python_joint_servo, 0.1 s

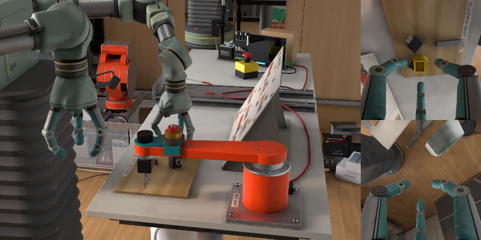R joints 132 72 -121 116 -113 114 -101, 387 -399 272, 0 0 -100, 24 -97 0, 54, tips 0 -35 147, 30 17 146, -31 17 146. L joints 94 22 -114 92 -110 80 -112, 512 96 75, 0 0 -100, -93 -36 0, 66, tips 0 41 146, 36 -21 147, -35 -20 147. Torso joints 370. Base. Camera 712 -1335 723, -12 92 -38, 99 13 -1
right.servo_j([2.298, 1.257, -2.108, 2.021, -1.974, 1.991, -1.756])
right.gripper.move(0.054)
right.move_thumb(0.000, -0.035, 0.147)
right.move_index(0.030, 0.017, 0.146)
right.move_middle(-0.031, 0.017, 0.146)
left.servo_j([1.638, 0.379, -1.986, 1.614, -1.920, 1.397, -1.956])
left.gripper.move(0.066)
left.move_thumb(0.000, 0.041, 0.146)
left.move_index(0.036, -0.021, 0.147)
left.move_middle(-0.035, -0.020, 0.147)
torso.move(0.370)
base.move(0.000, 0.000, 0.000)

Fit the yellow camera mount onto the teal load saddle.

left.servo_j([1.617, 0.379, -1.993, 1.608, -1.933, 1.378, -1.949])
left.move_index(0.035, -0.020, 0.147)
